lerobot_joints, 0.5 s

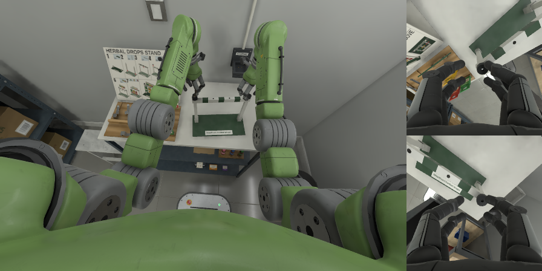R joints -3 18 62 39 105 165 157, 593 -168 259, 0 0 -100, 66 -75 0, 37, tips 19 -26 147, 18 28 148, -18 27 147, -18 -26 147. L joints -11 21 76 11 128 138 -167, 598 92 259, 0 -1 -100, -58 -81 0, 35, tips 18 26 147, 18 -25 147, -18 -25 146, -18 28 147. Torso joints 805. Base. Head 4 63. Camera 97 3 791, 44 3 -90, 7 -100 0
{"right_j1.pos": -3.4, "right_j2.pos": 18.2, "right_j3.pos": 61.6, "right_j4.pos": 38.8, "right_j5.pos": 105.0, "right_j6.pos": 164.6, "right_j7.pos": 156.9, "right_grip.pos": 30, "right_thumb_x.pos": 18.7, "right_thumb_y.pos": -25.6, "right_thumb_z.pos": 147.0, "right_index_x.pos": 18.4, "right_index_y.pos": 27.9, "right_index_z.pos": 147.5, "right_middle_x.pos": -18.4, "right_middle_y.pos": 26.5, "right_middle_z.pos": 147.3, "right_ring_x.pos": -18.4, "right_ring_y.pos": -25.6, "right_ring_z.pos": 146.7, "left_j1.pos": -11.3, "left_j2.pos": 21.4, "left_j3.pos": 76.0, "left_j4.pos": 10.5, "left_j5.pos": 128.0, "left_j6.pos": 137.8, "left_j7.pos": -166.6, "left_grip.pos": 28, "left_thumb_x.pos": 18.2, "left_thumb_y.pos": 25.7, "left_thumb_z.pos": 146.8, "left_index_x.pos": 18.4, "left_index_y.pos": -25.0, "left_index_z.pos": 146.6, "left_middle_x.pos": -18.4, "left_middle_y.pos": -24.9, "left_middle_z.pos": 146.4, "left_ring_x.pos": -18.4, "left_ring_y.pos": 27.7, "left_ring_z.pos": 147.0, "t1.pos": 805.4, "forward.pos": 0.0, "left.pos": 0.0, "turn_left.pos": 0.0, "pan.pos": 4.2, "tilt.pos": 63.5}

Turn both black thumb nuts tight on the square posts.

{"right_j1.pos": -3.5, "right_j2.pos": 18.2, "right_j3.pos": 61.8, "right_j4.pos": 38.6, "right_j5.pos": 104.9, "right_j6.pos": 164.7, "right_j7.pos": 156.8, "right_grip.pos": 27, "right_thumb_x.pos": 18.7, "right_thumb_y.pos": -26.2, "right_thumb_z.pos": 147.1, "right_index_x.pos": 18.4, "right_index_y.pos": 25.6, "right_index_z.pos": 147.1, "right_middle_x.pos": -18.4, "right_middle_y.pos": 25.0, "right_middle_z.pos": 146.5, "right_ring_x.pos": -18.4, "right_ring_y.pos": -26.1, "right_ring_z.pos": 147.0, "left_j1.pos": -11.2, "left_j2.pos": 21.6, "left_j3.pos": 75.6, "left_j4.pos": 10.6, "left_j5.pos": 128.2, "left_j6.pos": 137.6, "left_j7.pos": -166.5, "left_grip.pos": 27, "left_thumb_x.pos": 18.2, "left_thumb_y.pos": 25.5, "left_thumb_z.pos": 146.8, "left_index_x.pos": 18.4, "left_index_y.pos": -25.7, "left_index_z.pos": 147.1, "left_middle_x.pos": -18.4, "left_middle_y.pos": -25.3, "left_middle_z.pos": 146.5, "left_ring_x.pos": -18.4, "left_ring_y.pos": 25.5, "left_ring_z.pos": 146.7, "t1.pos": 805.5, "forward.pos": 0.1, "left.pos": 0.3, "turn_left.pos": 0.0, "pan.pos": 4.1, "tilt.pos": 63.4}
